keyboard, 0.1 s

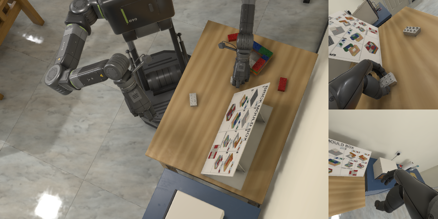R -269 1354 496, 0 100 0, 51 0 -86, 54, tips 15 12 124, 23 81 125, 6 81 125, -10 40 66, -22 39 59. L 88 1780 774, 0 100 0, 19 0 98, 28, tips 15 -25 125, 24 -68 126, 6 -68 126, -10 -40 66, -21 -39 60. Base. Camera 1801, -14 93 34, 99 15 0

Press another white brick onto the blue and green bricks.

R> x1 L> r1 x17 thumb 1 -8 -4 index -1 5 -2 middle 0 4 -2
